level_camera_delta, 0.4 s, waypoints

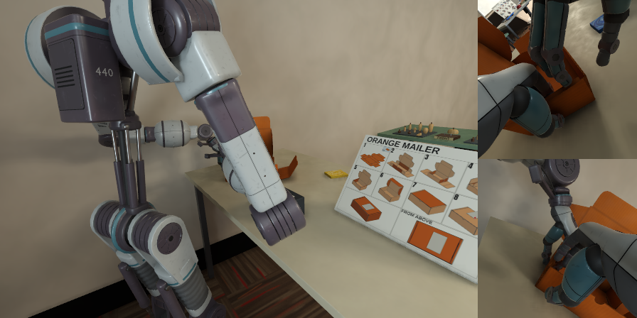R -91 401 1162, -5 91 40, -1 -40 91, 56, tips 21 20 153, 30 98 154, 6 96 154. L -96 453 1259, 0 100 3, -99 -1 17, 3, tips 21 -48 151, 29 -72 154, 6 -72 152. Base. Camera 481, -3 29 96, 100 9 0

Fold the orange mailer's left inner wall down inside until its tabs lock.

R505524500491501498485t500500500i500489500m500499500 L496501501500500500497t505482493i500519492m501513492 B500500500
